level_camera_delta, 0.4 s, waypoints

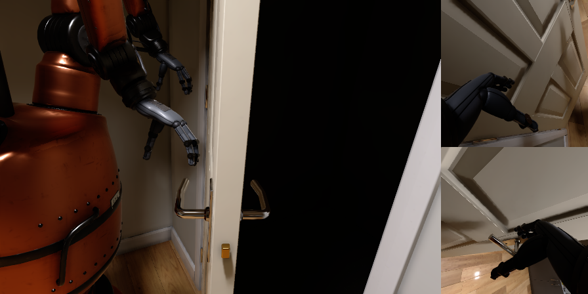R -85 250 522, 4 98 -21, 97 -9 -23, 81, tips 13 -11 103, 18 88 105, 3 89 106, -11 90 103. L -141 209 930, 0 100 -1, -95 0 30, 81, tips 13 10 103, 18 -89 104, 3 -89 105, -11 -90 102. Camera 1328, 2 39 92, 100 -5 0

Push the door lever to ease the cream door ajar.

R456473505500500500500t500500500i500501499m500500500r500500500 L500500500
